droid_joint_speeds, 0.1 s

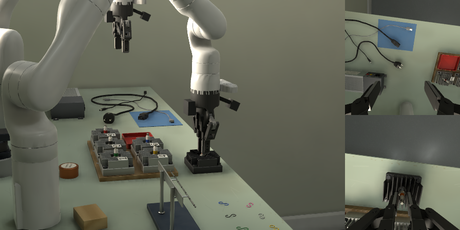R joints 30 41 11 95 -10 45 -14, 517 -136 68, 0 0 -100, 1 -100 0, 18. L joints -32 15 -35 101 9 66 174, 432 357 260, 0 0 -100, 0 -100 0, 85. Camera -68 -1459 511, 34 91 -25, 94 -35 1

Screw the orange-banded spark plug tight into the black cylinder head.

[-0.27, 0.01, -0.45, -0.04, 0.45, 0.01, 0.84, 0.79, 0.00, 0.00, 0.00, 0.00, 0.00, 0.00, 0.00, 0.00]
